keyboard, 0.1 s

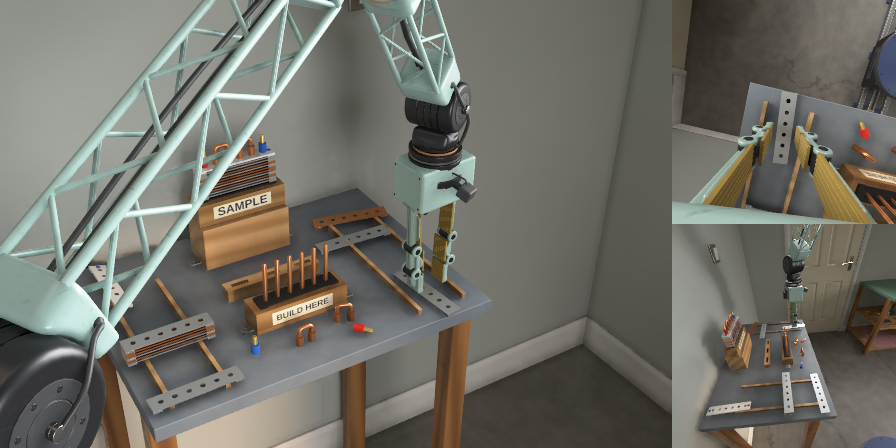R 158 949 1333, 0 100 0, -81 0 -58, 44. Base. Camera 1795, -1 53 85, 100 1 0

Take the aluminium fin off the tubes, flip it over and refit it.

> f4 s1
